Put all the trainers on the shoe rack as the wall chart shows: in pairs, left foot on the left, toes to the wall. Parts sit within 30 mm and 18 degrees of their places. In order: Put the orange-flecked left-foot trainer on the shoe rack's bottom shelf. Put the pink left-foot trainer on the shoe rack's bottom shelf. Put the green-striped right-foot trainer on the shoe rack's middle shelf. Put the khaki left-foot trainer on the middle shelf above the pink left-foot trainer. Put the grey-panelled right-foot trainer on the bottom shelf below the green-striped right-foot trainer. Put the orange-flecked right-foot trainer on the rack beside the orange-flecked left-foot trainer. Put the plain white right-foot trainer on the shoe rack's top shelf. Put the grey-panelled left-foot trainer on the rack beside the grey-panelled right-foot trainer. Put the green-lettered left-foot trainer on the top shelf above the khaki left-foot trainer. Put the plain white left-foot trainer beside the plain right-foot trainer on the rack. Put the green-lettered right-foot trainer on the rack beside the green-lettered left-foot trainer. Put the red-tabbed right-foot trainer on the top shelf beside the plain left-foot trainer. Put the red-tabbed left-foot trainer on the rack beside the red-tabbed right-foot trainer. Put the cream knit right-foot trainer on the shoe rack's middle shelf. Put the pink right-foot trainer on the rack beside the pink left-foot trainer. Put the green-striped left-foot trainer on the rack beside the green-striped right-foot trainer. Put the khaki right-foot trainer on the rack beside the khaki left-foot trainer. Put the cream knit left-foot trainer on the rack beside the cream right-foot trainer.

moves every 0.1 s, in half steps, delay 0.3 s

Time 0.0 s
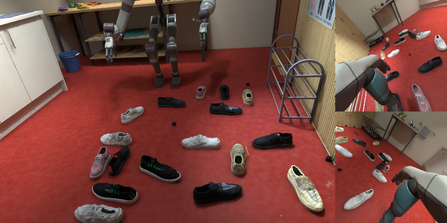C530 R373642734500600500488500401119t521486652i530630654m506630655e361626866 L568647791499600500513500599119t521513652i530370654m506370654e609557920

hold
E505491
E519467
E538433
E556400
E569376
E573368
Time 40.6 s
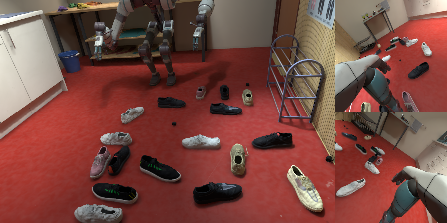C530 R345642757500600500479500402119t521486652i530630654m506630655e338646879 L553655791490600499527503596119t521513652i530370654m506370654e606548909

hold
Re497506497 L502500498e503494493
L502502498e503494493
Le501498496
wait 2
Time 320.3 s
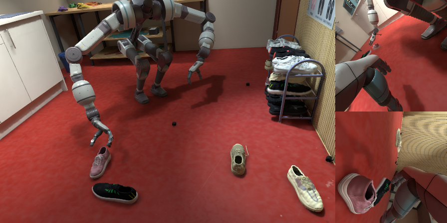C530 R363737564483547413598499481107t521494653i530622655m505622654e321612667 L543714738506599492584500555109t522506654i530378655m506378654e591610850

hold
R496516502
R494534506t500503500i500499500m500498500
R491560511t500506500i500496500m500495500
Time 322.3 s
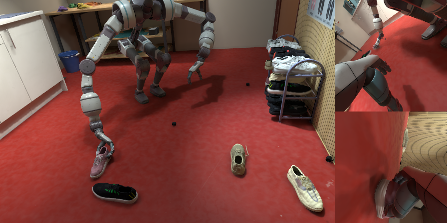C530 R360765565482547413598500480059t520518653i530598654m506597654e338637669 L543714738505599491584500555109t522506654i530378655m506378654e591610850

R502492501
R500478500
R498452499
R498426499
R498404499
R502394501
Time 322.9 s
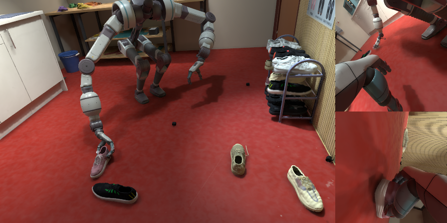C530 R361763566482547414598500480057t522519653i529597654m506596654e336635669 L543714738505599492584500555109t522506654i530378655m506378654e591610850

R511398509e446406491
R523412520498494499500
R544444543497490501500
R562470559497488501500
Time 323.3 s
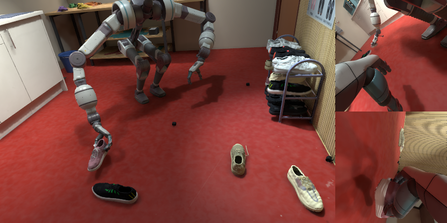C530 R360745566482547414598500479057t522519653i529597654m506596654e323618669 L543714738505599491584500555109t522506654i530378655m506378654e591610850

R575488575498488499500t501527496i500483498
R578492577498488499500
R581496581498486499500
R579496580497486501500
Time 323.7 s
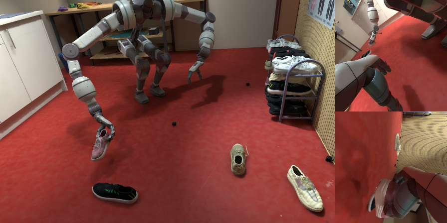C530 R369732574486547413599501484057t522519653i529597654m506596654e316605668 L543714738505599491584500555109t522506654i530378655m506378654e591610850

R579496580497486501500e502506501
R579496580498486499500t500526495e503506499
R579496580500486500500
R578498582500486500500
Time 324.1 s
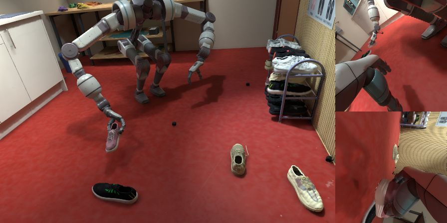C530 R386731591494546412600500493057t522519653i530598655m506596654e314605670 L543714738505599492584500555109t522506654i530378655m506378654e591610850

R579496580498486499500
R579496580498486499500
R578496582498486499500
R577496584498486499500e514530504
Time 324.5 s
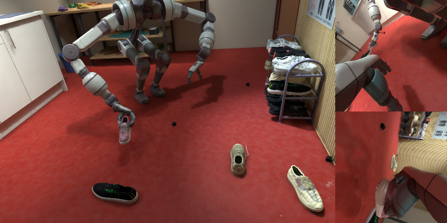C530 R403730608503546411600500503057t521519653i530597655m506596654e315607671 L543714738505599492584500555109t522506654i530378655m506378654e591610850

R578496582500488500500e515530503
R579496580500488500500e517534504
R577496584498486499500
R578494582498486499500
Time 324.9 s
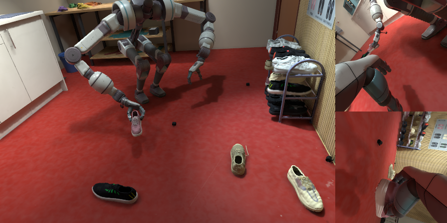C530 R420730626511545412599500513057t521519653i530597655m506596654e317613673 L543714738505599492584500555109t522506654i530378655m506378654e591610850

R577496584498486499500
R577496584498486499500
R575496583500486500500e527546510
R576496581500486500500e531546508
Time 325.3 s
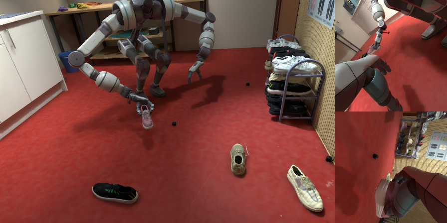C530 R437729643519545413598500522057t521519653i530597655m506596654e320621674 L543714738505599492584500555109t522506654i530378655m506378654e591610850

R571496578498488499500e531546511
R562496569498490499500
R543498547500492500500
R524498525500494500500
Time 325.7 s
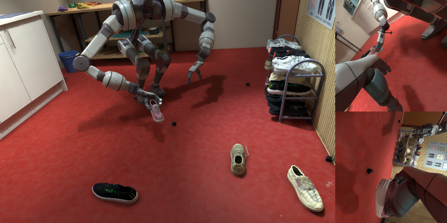C530 R453728660528544415595500531057t521519653i530597655m506596654e326631677 L543714738505599492584500555109t522506654i530378655m506378654e591610850

R510498511
hold
hold
hold
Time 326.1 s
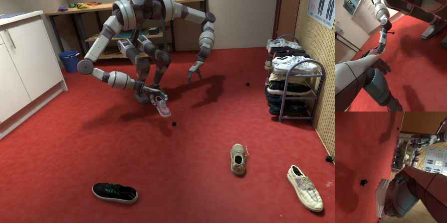C530 R463727671533544416593500537057t521520653i530597655m506596654e330638679 L543714738505599492584500555109t522506654i530378655m506378654e591610850

B501501502
B503502508
B507504518
B511506528
B514508538
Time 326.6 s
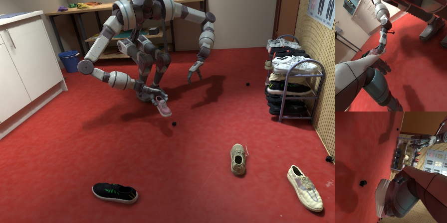C530 R464727672533544417593500537057t521520653i530597655m506596654e330638679 L543714738506599492584500555109t522506654i530378655m506378654e591610850

R500500500 B517510546
B520512554
B523514561
B525516568
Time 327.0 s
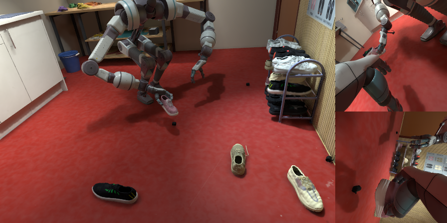C530 R478727673540544419590500544057t521519653i530597655m506596654e344638670 L551714745506599492579500561109t522506654i530378655m506378654e591610860

B527517573
Rt500526495i500483497 B528518577
B529519580
B530520583
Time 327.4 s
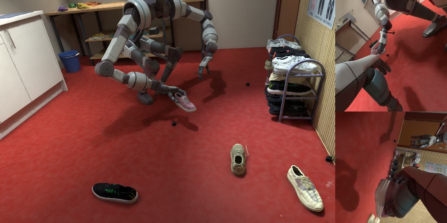C530 R509727679553544427581500559057t521520653i530597655m506596654e378638654 L570714763507599493568500574109t522506654i530378655m506378654e588610884

B531520584
B530520584
B530519582
B529519580
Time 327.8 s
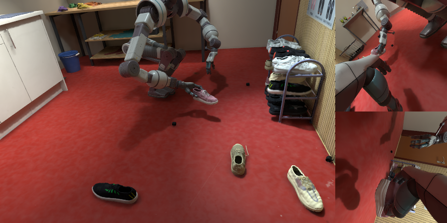C530 R549727697568544442565500576057t520520653i530597654m506596654e427638641 L588714792509599495549500587109t522506654i530378655m506378654e578610914

B528518576
B526517571
B524515565
B521513559
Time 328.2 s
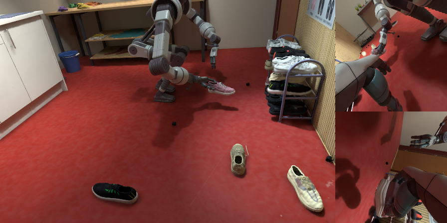C530 R585727724580544460545500589057t520520653i530597654m506596654e480638641 L600714826510600497526500597109t522506654i530378655m506378654e561610942

B519511552
B516510543
B513508534
B509505525
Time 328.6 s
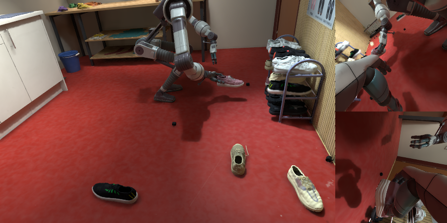C530 R608728752587544476526500596057t520520653i530597654m506596654e522638650 L603714855510600499507500600109t522506654i530378655m506378654e542610961

B506503515
hold
hold
hold
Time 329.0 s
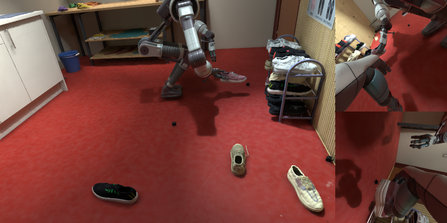C530 R619727770589544486515500599057t520520653i530597654m506596654e545638659 L603714871510599500495500600109t522506654i530378655m506378654e530610970

hold
hold
R514506497500500498500
R532516494
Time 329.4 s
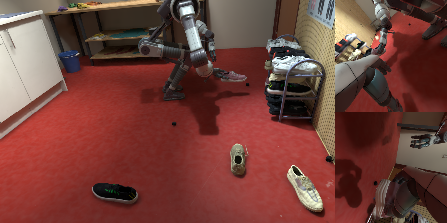C530 R620727770589544486515500599057t520520653i530597654m506596654e545638659 L603714872510599500495500600109t522506654i530378655m506378654e530610970

R559528491500500496500
R581538488500498494500
R595542483500498492500t502526495m500492499e539522526
R599540481498500494500e543520526
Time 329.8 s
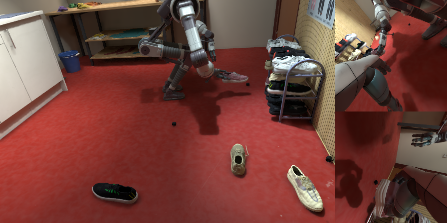C530 R624730769589543487515500599057t520520653i530597654m506596654e546639660 L603714872510599500495500600109t522506654i530378655m506378654e530610970

R601526481500500496500e543514524
R601516479500500498500e543508518
R601506479e543502516
R601504479e545502516
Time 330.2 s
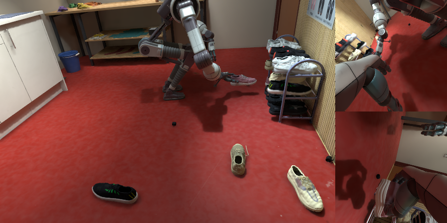C530 R644738766591539487514500599057t520520653i530597654m506597655e553644665 L603714872510599500495500600109t522506654i530378655m506378654e530610970

R601500481e545502518
R601502479e547502520
R601500479e549500522
R601500479e551500525
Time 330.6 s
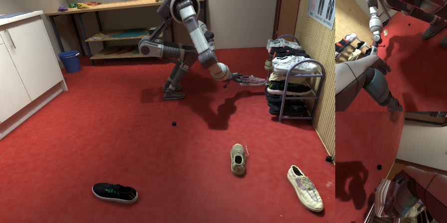C530 R666740762592538487514499599057t520520653i530597654m506597655e563645669 L603714872510599500495500600109t522506654i530378655m506378654e530610970

R599502479e555500527
R599502481e559496529
R595500483
R589498482
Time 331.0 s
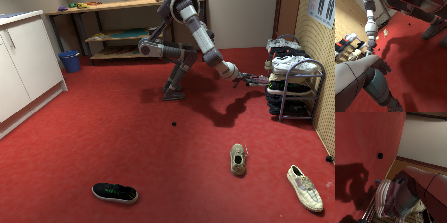C530 R687741757592538487514499599057t520520653i530597654m506597655e573645674 L603714872510599500495500600109t522506654i530378655m506378654e530610970

R577498484500500502500
R569500485
R561506487500500502500
R553514489500500504500t502520497i500487499m500493499
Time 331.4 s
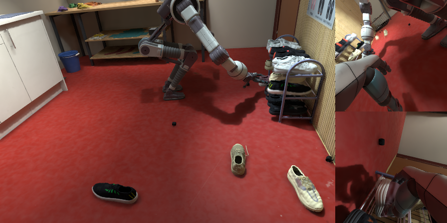C530 R709741753591539487514499599057t520520653i530597654m506597655e588643682 L603714872510599501495500600109t522506654i530378655m506378654e530610970

R540526494t501507500i500496500m500498500
R528536495500502502500t500499500i500501500m500501500
R518536497502502502500
R512532497500500502500t499500500m500501500
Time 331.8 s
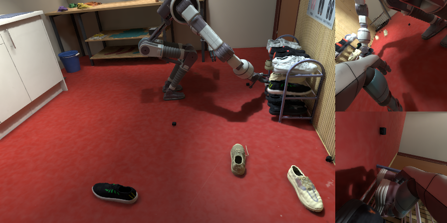C530 R719743751591540488514500599057t521519653i530598655m506597655e596641686 L603714872510599501495500600109t522506654i530378655m506378654e530610970

R510520498i499500500m500501500
R504514500t500499500i500502500m500503500
Rt500496500i500506500m500506500
Rt500492499i500510500m500510499
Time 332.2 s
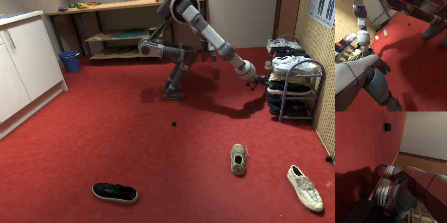C530 R723751750590541488514499599064t521515654i530600655m506599655e603643696 L603714872510599500495500600109t522506654i530378655m506378654e530610970

R500502500t501490500i500510500m500511499
Rt501491499i500504500m500507499
Ri500499500
R500500500i500497500m500499500
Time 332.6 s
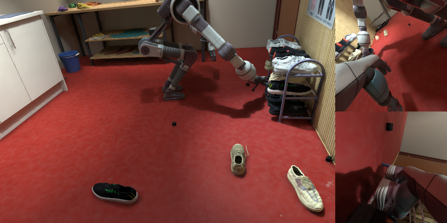C530 R724751750590541487514500599076t520511653i530608655m506607655e603643696 L603714872510599500495500600109t522506654i530378655m506378654e530610970

Rt501498500m500498500
Rt501499500m500497500
Rt501498500i500502500m500500501 L502500500
R498494500t501500500m500501500 L510502494500494498500
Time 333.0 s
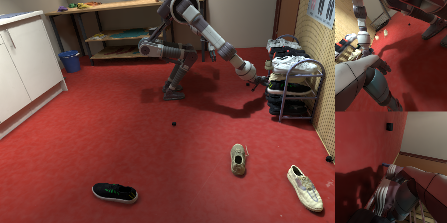C530 R724752750590541487514500599085t521504653i530609655m506610654e603643696 L603714872510599500495500600109t522506654i530378655m506378654e530610970

R494484502t500502501 L523504489500488496500
R486466501 L541508482500478492500
R478452503t499500500i500502500m500502500 L557510477503470488500
R470442505t499499500 L565512473503466486500
R462440508 L569512473503464486500
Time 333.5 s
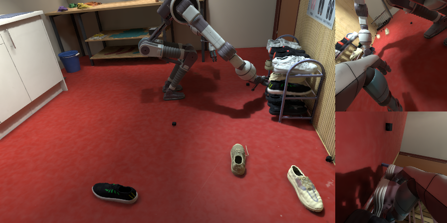C530 R723750750590541487514499599086t522504653i530610655m506610654e602643695 L605715871511599501491500600109t522506654i530378655m506378654e530612969

R443452511 L569514475505462486500
R423466516 L569512479507462486500
R403482519e424510456 L567512481507462486500
R393490521t500498500i500502500m500502500e430504460 L567510483509462486500
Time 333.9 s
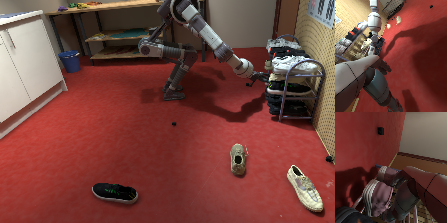C530 R717739751590542487514500599088t521504653i530612655m506612654e594641683 L618717866518598506468500595109t522506654i530378655m506378654e529624963

R393494519500504500500t500495500i500505500m500506500e440498465 L563512485511462487500
R399494515500508500500t500492500i500509500m500509500e447496469 L561512489511462487500
R412496504502516500500t500492500i500508500m500508500e455498476 L559512489511462489500
R424498492502524502500e461502484 L559510489513462489500
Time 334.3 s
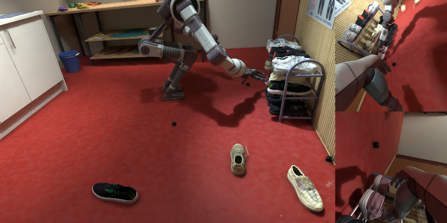C530 R698734755590542487514500599089t521503653i530612655m506612654e578642674 L633720862523596516444500583109t522506654i530378655m506378654e525643950

R437500481500534502500e466506492 L555510491513462489500
R441500479500538504500 L551510490512462491500
R443500475502540504500 L548512492514462493500
R445500473502540504500 L546510492514462493500
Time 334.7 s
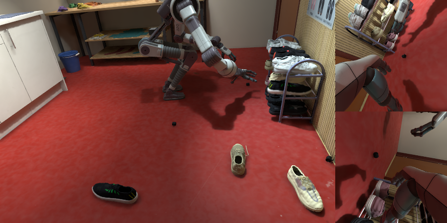C530 R679732755587543478525499597107t521494653i530622655m505622654e568641668 L645722860524593529424500565109t522506654i530378655m506378654e522662929

R447500475502540504500 L544510494514462493500
R447498475502540504500e473522513 L542510494514462493500
R447498475502540502500e475524513 L538510492516462495500
R447498473502540502500e473526517 L536508492516462497500
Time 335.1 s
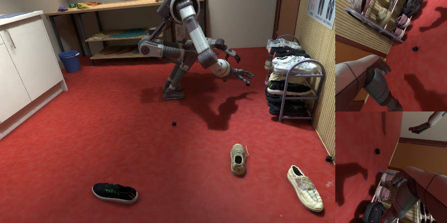C530 R666732749577546455551499586108t521493653i530622655m505622654e561644668 L655724859519589542409500542109t522506654i530378655m506378654e524675907

R447500473504540502500e471528519 L533508490516462499500e552516418
R449496473504542500500e471526521 L531508489516464499500e568504451
R449498473502542502500 L529508489516464499500e583494476
R449498473502540502500 L527508489514462501500e595488487
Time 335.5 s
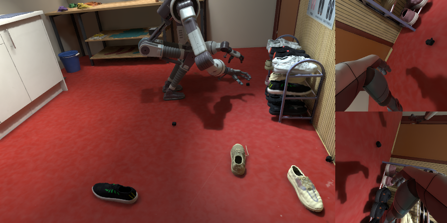C530 R654732743560549437573500569108t521494653i530622655m505622654e555649670 L663726859508583554401500515109t522506654i530378655m506378654e531682885

R449498473504540500500 L525508487514462503500e591486474
R449498471504540500500 L523506485514464503500e579490450
R451498472504540500500 L519506483514464505500e568490429
R451498472504542500500 L517508481512464505500
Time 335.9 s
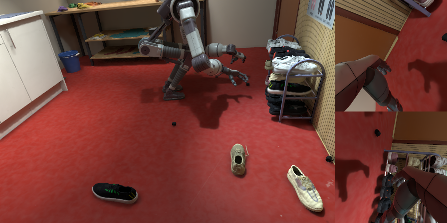C530 R642731736538552424589500545108t521494653i530622655m505622654e550653674 L669728857492577563401500488109t522506654i530378655m506378654e548682878

R449498469502542500500 L515518483510468504500
R449498469502540500500 L511530485508474504500
R451498470504540498500 L507538488506484504500
R452498468504540498500e475514515 L502536494
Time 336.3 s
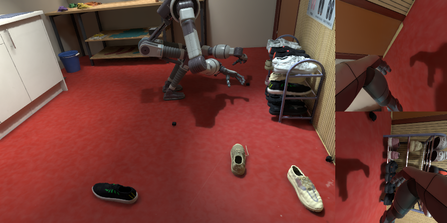C530 R630731730515555418598500518108t521494653i530622655m505622654e543657677 L672729854473571566408500462109t522506654i530378655m506378654e563679865

R451498470504540498500e467516518 L500524498500498500500
R452498468502540498500e442524531
R450498467502540498500e422530546
R450498465502542498500e413532556
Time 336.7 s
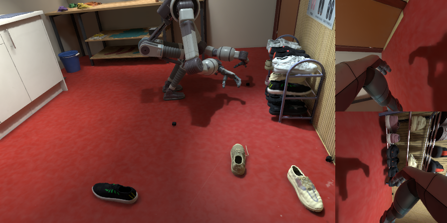C530 R618731723491558419599500489108t521494653i530622655m505622654e537660680 L673736852463567564413500450109t522506654i530378655m506378654e571677856

R450498465502540496500e411530564
R448500465502540496500e412528570
R448500463502540496500e416526578
R448498463502540496500e420524584
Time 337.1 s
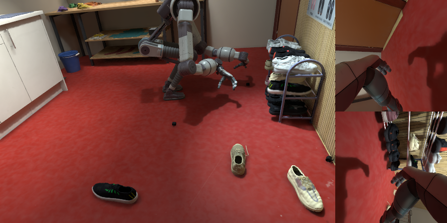C530 R607730717469561427592501461108t521494653i530622655m505622654e522665688 L673737852462567564414500450109t522506654i530378655m506378654e571677855

R446498463500538496500e425522590
R446500463500538496500e433520597
R446500463500540496500e443518603
R448500463500538496500e458512586
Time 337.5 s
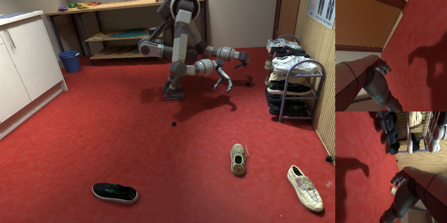C530 R595730710450564441577501436108t521494653i530622655m505622654e504671704 L673737852463567564414500450109t522506654i530378655m506378654e571677855

R454512468498532496500
R463526474498526498500
R477536485498516500500
R490534494498508500500
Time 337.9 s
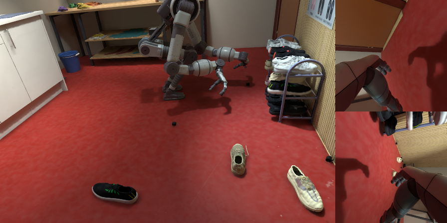C530 R582730703436567461553501415108t521494653i530622655m505622654e491674725 L673737852463567564414500450109t522506654i530378655m506378654e571677855

R498522498
R500508498500500498500
hold
hold
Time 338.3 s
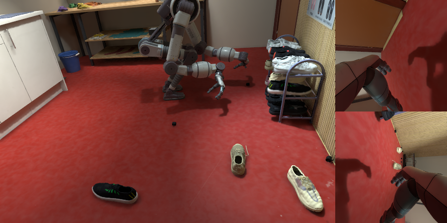C530 R577736700433567467544500410108t521494653i530622655m505622654e491675728 L673737852463567564414500450109t522506654i530378655m506378654e571677855

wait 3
L502500498
hold
L500500500
hold
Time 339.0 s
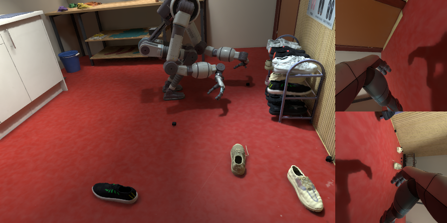C530 R577737700433567467544500410108t521494653i530622655m505622654e490675728 L673737852463567564414500450109t522506654i530378655m506378654e571677855

hold
B497500499
B490500499
B480500498
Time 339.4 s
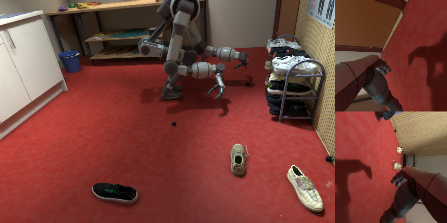C530 R577737700433567467544500410108t521494653i530622655m505622654e490675728 L673737852463567564414500450109t522506654i530378655m506378654e571677855

B469499496
B459499494
B451500494
B443500493
